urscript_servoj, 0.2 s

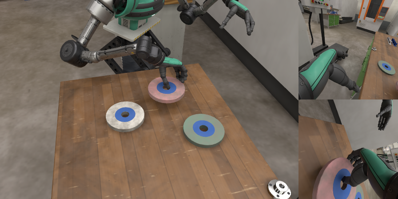R joints -18 42 25 134 75 -74 -65, 375 -280 71, 35 -7 -93, 29 96 4, 50, tips 13 14 124, 22 79 125, 5 78 125, -12 73 122, -28 74 109. L joints 27 21 -14 125 42 -73 52, 501 38 212, 7 -75 -66, -100 -1 -9, 96, tips 15 12 123, 21 -106 124, 4 -106 125, -13 -107 122, -28 -104 102. Torso joints 237. Camera 698 -986 678, -39 63 -67, 85 53 0
servoj([-0.3197, 0.7252, 0.4380, 2.3301, 1.3147, -1.2973, -1.1323]) # right
rq_move(123) # right
set_thumb([0.013, 0.014, 0.124]) # right
set_index([0.022, 0.079, 0.125]) # right
set_middle([0.005, 0.078, 0.125]) # right
set_ring([-0.012, 0.073, 0.122]) # right
set_little([-0.028, 0.074, 0.109]) # right
servoj([0.4766, 0.3630, -0.2529, 2.1872, 0.7408, -1.2813, 0.9057]) # left
rq_move(0) # left
set_thumb([0.015, 0.012, 0.123]) # left
set_index([0.021, -0.106, 0.124]) # left
set_middle([0.004, -0.106, 0.125]) # left
set_ring([-0.013, -0.107, 0.122]) # left
set_little([-0.028, -0.104, 0.102]) # left
set_torso([0.237])

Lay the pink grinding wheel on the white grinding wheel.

servoj([-0.4448, 0.6424, 0.6396, 2.3407, 1.3083, -1.3179, -1.1366]) # right
rq_move(162) # right
set_thumb([0.014, 0.051, 0.113]) # right
set_index([0.021, 0.057, 0.120]) # right
set_middle([0.004, 0.066, 0.123]) # right
set_ring([-0.012, 0.072, 0.122]) # right
servoj([0.4762, 0.3635, -0.2527, 2.1894, 0.7398, -1.2822, 0.9068]) # left
